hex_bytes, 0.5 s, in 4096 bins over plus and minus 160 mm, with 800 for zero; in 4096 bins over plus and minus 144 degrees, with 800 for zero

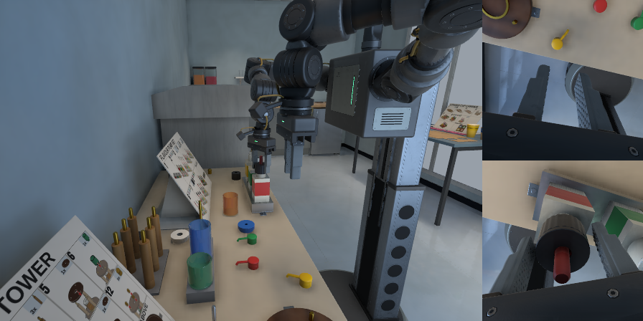R 73 315 943, 0 100 0, -59 0 80, 61. L 109 184 529, 0 100 0, -14 0 99, 28. Base. Camera 486, 0 29 96, 100 1 0

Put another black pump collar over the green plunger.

8068006548008008006B9800800800800800800BDB800800800
